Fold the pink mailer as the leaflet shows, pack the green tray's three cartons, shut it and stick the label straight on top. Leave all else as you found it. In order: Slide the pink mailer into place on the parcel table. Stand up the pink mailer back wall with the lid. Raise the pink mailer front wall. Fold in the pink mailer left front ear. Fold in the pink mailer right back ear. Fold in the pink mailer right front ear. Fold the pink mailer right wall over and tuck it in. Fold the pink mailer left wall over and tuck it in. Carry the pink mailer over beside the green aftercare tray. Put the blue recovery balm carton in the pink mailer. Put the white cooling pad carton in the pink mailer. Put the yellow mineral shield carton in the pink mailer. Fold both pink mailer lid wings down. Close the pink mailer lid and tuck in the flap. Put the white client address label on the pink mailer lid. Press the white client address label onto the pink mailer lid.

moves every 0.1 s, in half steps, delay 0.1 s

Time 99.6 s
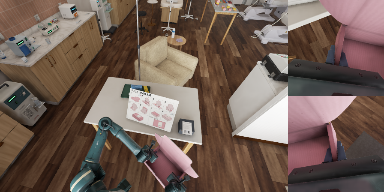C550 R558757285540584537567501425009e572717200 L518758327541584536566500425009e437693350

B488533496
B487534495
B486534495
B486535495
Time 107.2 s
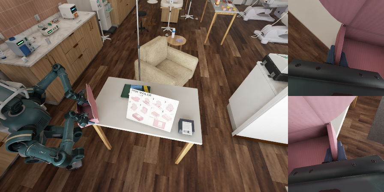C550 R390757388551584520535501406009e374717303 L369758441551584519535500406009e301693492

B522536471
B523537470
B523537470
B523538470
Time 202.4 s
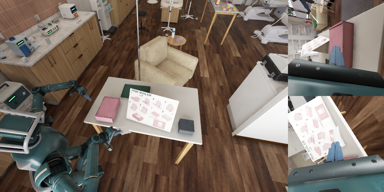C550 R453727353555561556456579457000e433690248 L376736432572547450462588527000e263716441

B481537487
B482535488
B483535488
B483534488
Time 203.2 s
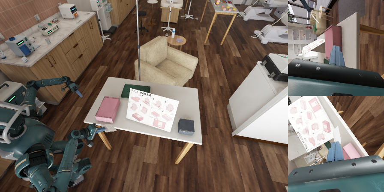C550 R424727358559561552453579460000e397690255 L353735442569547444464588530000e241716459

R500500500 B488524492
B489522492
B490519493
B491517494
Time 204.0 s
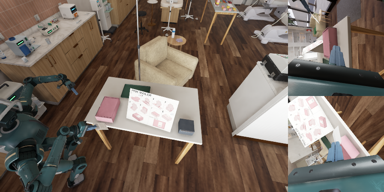C550 R408727362562561549452579462000e377690260 L340736449566547442465588531000e229716470

hold
B500502499
B501504496
B502508492
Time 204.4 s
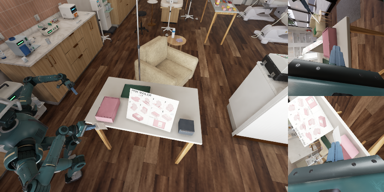C550 R407727362562561549451579463000e375690261 L339735449566547441465588532000e228716471

B504512488
B506517483
B508521479
B509524476
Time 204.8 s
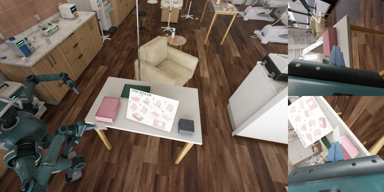C550 R406727362564561546450579464000e370690262 L341735452564547439466588533000e232716478

B510527474
B511530471
B512532468
B512534466
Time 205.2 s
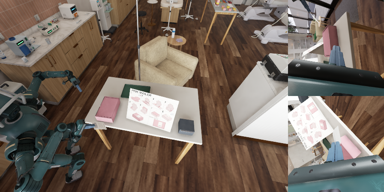C550 R404727364567561541447579468000e361690267 L347735459559547434469588535000e240716493

B513535465
B514537463
B514537463
B514537463
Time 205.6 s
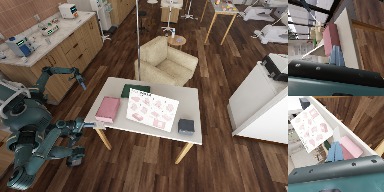C550 R402727366571561534444579474000e349690274 L356735466551547428473588538000e253716512

B514537463
B513536464
B513534466
B512532468
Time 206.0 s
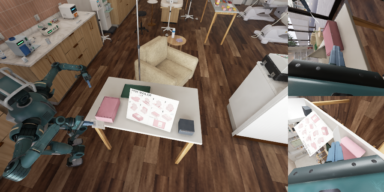C550 R401727368575561525442579481000e337690283 L366736473543547423477588541000e269716530

B511529471
B510526473
B508523477
B507520480
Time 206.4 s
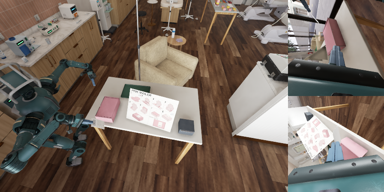C550 R400727370577561518440579486000e329690291 L375736478536547419481588543000e284716544

B506516484
B504512488
B503508492
B501504496
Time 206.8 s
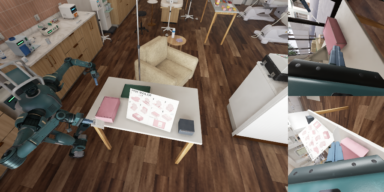C550 R399727371578561514440579489000e324690296 L380736480531547417484588544000e292716551

hold
hold
hold
hold
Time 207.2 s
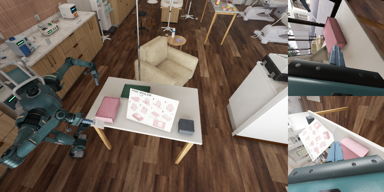C550 R399727371578561514440579490000e323690297 L380735480531547417484588544000e293716552

R505498541500510496500 L538508470
R510496582501518492500 L576516443
R516498599499520492500e582426615 L591524433
R514498598499522492500e575434626 L589522431
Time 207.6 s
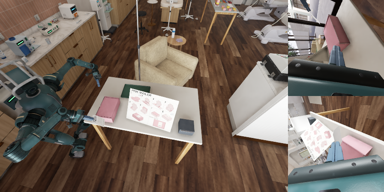C550 R400726380580559508441581494000e331683305 L388737474531547417484588544000e302715549

R512500596501520490500e566454631 L589520431500498500500
R514506595501518488500e558474630 L589522433
R516512595500516486500e550488629 L587522434
R517516593500514486500e540500628 L578524441
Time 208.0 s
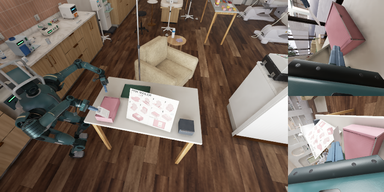C550 R404727401584554495446584503000e347672334 L408742459531547417483588544000e324715539

R519518593500512486500 L551532462
R516518583500510488500 L520536484
R508512549499504492500 L504532499
R502502516 L500524498
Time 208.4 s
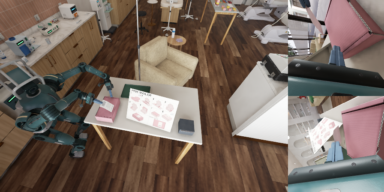C550 R408731421588545486455589507000e354675361 L419749450531547417483588544000e335718530

L500516498
L500512500
R500500500500500500500
hold
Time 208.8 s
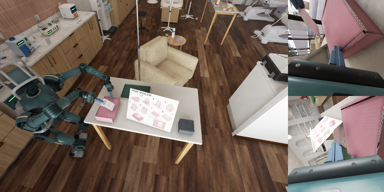C550 R408731423589544486457590507000e355675363 L419752450531547417484588544000e335721530

hold
R496520501
R492538501
R488542502
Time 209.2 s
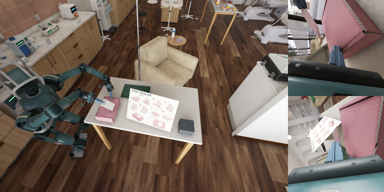C550 R407734423589544486457590507000e355676364 L419752450531547417484588544000e335721530

R488534502
R486530502
R486528502
R488530502
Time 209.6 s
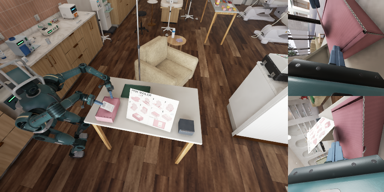C550 R404741423589544486457590507000e357679366 L419752450531547417484588544000e335721530

R490532503
R492532501
R494528501
R498516502
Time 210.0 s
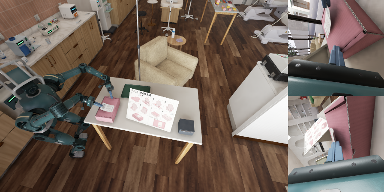C550 R402748424589544486457590507000e359683369 L419752450531547417484588544000e335721530

hold
hold
hold
R500498500500500500512
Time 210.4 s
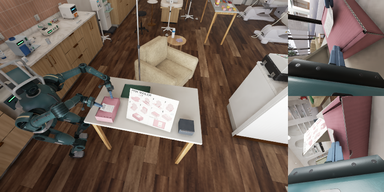C550 R402750424589544485457590507000e359684370 L419752450531547417484588544000e335721530

R500494500
R502494500e494490501
R498494502
R481492504
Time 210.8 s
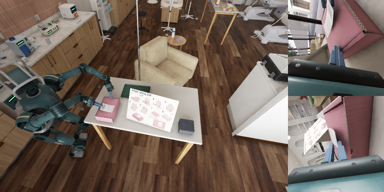C550 R402749424589544485457590507012e359683370 L419752450531547417484589544000e335721530

R463494505
R457494507
R461494507
R475496505
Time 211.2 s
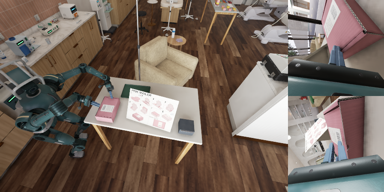C550 R394747425589544485457590507012e357681372 L419752450531547417484588544000e335721530

R492500501
hold
hold
R523498497503502523488 L500512502
R543498493506502545500 L500518502
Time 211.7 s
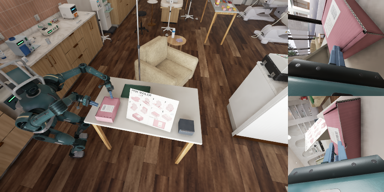C550 R392747425589544485457590507012e357681373 L419752450531547417484588544000e335721530

R552496490509500556500 L500524502
R554496491509500554500 L500528502
R571498483508500549500
R586504474507498543500 L500528502
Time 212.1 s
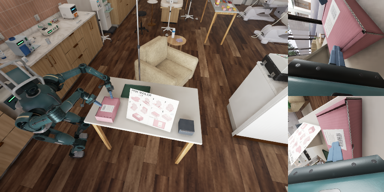C550 R402745424566574488427567513000e359683359 L419753450532545417485589542000e335722530

R597512466505498527500
R597518464501500510500
R568522474500500502500
R530526490
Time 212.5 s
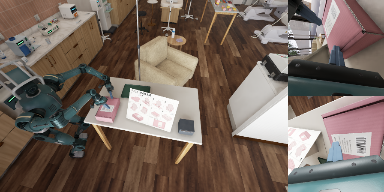C550 R422747416549587492414550515000e363691354 L419753450532545417485589542000e335722530

R508528497
R502528500
R502516502
hold
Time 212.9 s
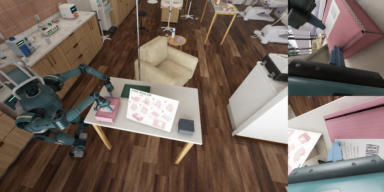C550 R425752415549587492415550515000e364694354 L419753450532545416485589542000e335722530

hold
R483510504
R463508507
R444510511
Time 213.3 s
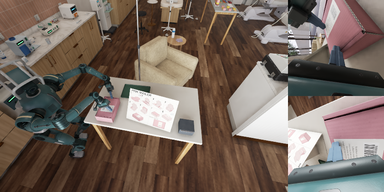C550 R423752415551586492415551515000e364694353 L419753450532545416485589542000e335722530

R438510512e493482495
R440510513 L502528500
R440510513
R440510513
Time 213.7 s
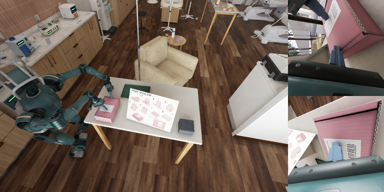C550 R411752418551586492415551515000e362690352 L419753450532545416485589542000e335722530

R448510514
R466510530
R487510543
R500508546
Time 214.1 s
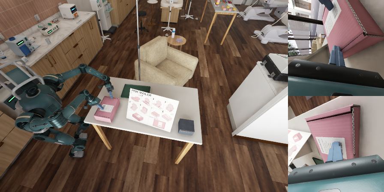C550 R402753421550586491415551515000e361688354 L419753450532545417485589542000e335722530

R513508540
R533508524
R551506508
R563506496
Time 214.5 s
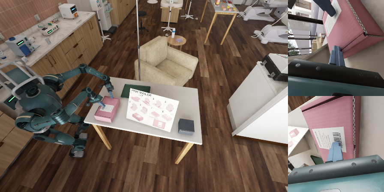C550 R406753428549587492414550514000e362690361 L419753450533545417485589542000e335722530

R566506490
R566506488
R564506490
R560504491
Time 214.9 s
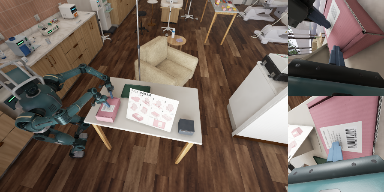C550 R419752426549587492414549514000e364693362 L420752450533544417485590542000e335722530

R551500492 L494526499
R533484494 L494502499
R516468498 L494478499
R506470501 L496474500
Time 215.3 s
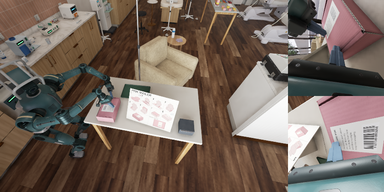C550 R428750424549587492414549515000e364695364 L419752450532546417484589543000e335721530

hold
hold
hold
R491468495500500500540 L499476510500500500540
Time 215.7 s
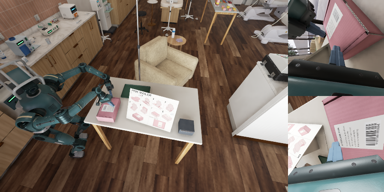C550 R428747424549587492414550514000e364694364 L419749450531547417483588544000e335719530

R482438482500500500540 L495452524500500500540
R471438454500500500540e482456447 L484448534500500500540
R463458427500500500540 L475458539500500500540
R461466412500500500532 L468466542500500500533
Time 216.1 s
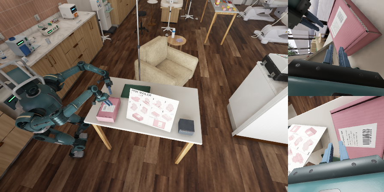C550 R423737417549587492415550514023e362688358 L417740456531547418483588544022e332716532

R459470410 L464470544
R457470410 L464472546
R459472410 L464472544e461486525
R461472412 L467472542
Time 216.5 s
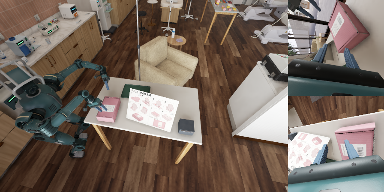C550 R414729398550586492415551514050e355683337 L409733466532547418483588544050e324713539

R462474419 L469476538
R476484451 L481486522
L495496507
hold
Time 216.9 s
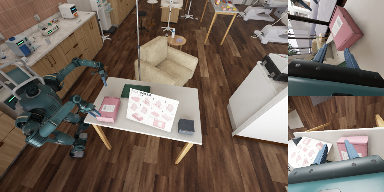C550 R407725384550586492415551514050e347683322 L404729472532547418483588544050e317712543

hold
R500500500
hold
R500500500
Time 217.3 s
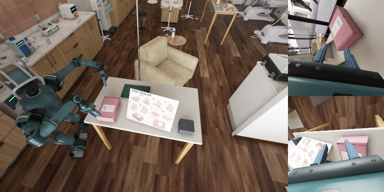C550 R408725384550586492415550514050e347683322 L404729472531547417483588544050e317712543

L500500500
hold
hold
hold
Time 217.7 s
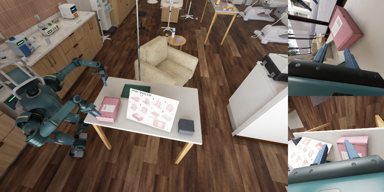C550 R408725384550586492415550514050e347683322 L404729472531547417483588544050e317712543

done
